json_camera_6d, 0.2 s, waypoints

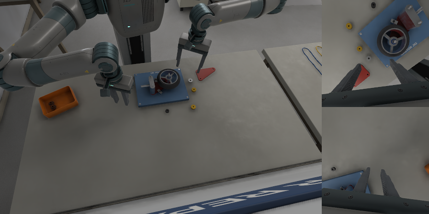R -171 -27 714, -3 46 89, -97 -23 8, 36. L 137 -201 815, -3 47 88, -93 -33 14, 96. Base. Camera 1508, 2 -47 -88
{"right": {"position": [-0.171, -0.027, 0.714], "rotation": [-0.237, 0.858, -0.456, -0.971, -0.225, 0.082], "gripper": 0.036}, "left": {"position": [0.137, -0.201, 0.815], "rotation": [-0.357, 0.819, -0.449, -0.933, -0.331, 0.139], "gripper": 0.096}, "base": [0.000, 0.000, 0.000]}

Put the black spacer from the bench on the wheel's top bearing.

{"right": {"position": [-0.103, -0.017, 0.733], "rotation": [-0.237, 0.858, -0.456, -0.971, -0.221, 0.089], "gripper": 0.036}, "left": {"position": [0.188, -0.200, 0.856], "rotation": [-0.760, 0.567, -0.319, -0.650, -0.679, 0.342], "gripper": 0.096}, "base": [0.000, 0.000, 0.000]}
